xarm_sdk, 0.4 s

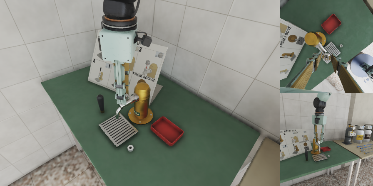R 781 280 193, 0 0 -100, -74 -67 0, 45. Camera 537 -63 558, 53 55 -65, 75 -66 4
arm.set_servo_cartesian([780.8, 279.8, 193.0, -179.8, -0.1, -48.1])
arm.set_gripper_position(215)

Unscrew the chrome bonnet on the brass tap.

arm.set_servo_cartesian([780.7, 279.5, 192.9, -179.8, -0.1, -86.2])
